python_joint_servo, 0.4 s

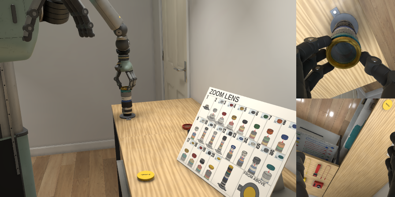R joints 135 -2 -116 81 -71 48 81, 515 46 1348, 0 0 -100, 0 100 0, 126, tips 0 -75 145, 23 74 147, 0 74 147, -23 74 147. L joints 55 137 -128 94 -26 21 75, -134 681 1023, 0 -1 -100, -91 -42 0, 47, tips 0 30 144, 23 -30 146, 0 -35 147, -23 -25 146. Torso joints 921. Base. Camera 1231 -270 1363, -75 61 -24, 64 77 -5
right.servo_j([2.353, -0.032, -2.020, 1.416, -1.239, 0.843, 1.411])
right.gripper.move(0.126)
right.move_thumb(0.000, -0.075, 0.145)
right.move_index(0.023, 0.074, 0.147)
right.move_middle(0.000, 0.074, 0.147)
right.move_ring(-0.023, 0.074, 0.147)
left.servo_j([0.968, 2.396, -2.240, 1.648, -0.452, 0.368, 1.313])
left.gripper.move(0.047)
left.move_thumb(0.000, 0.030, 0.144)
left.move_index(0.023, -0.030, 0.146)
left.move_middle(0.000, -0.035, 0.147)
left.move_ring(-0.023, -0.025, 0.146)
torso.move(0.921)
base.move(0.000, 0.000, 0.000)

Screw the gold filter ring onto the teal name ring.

right.servo_j([2.353, -0.031, -2.020, 1.418, -1.239, 0.843, 1.411])
left.servo_j([0.795, 2.298, -2.296, 1.662, -0.209, 0.402, 0.596])
left.gripper.move(0.033)
left.move_thumb(0.000, 0.017, 0.141)
left.move_index(0.023, -0.023, 0.145)
left.move_middle(0.000, -0.021, 0.145)
left.move_ring(-0.023, -0.023, 0.145)
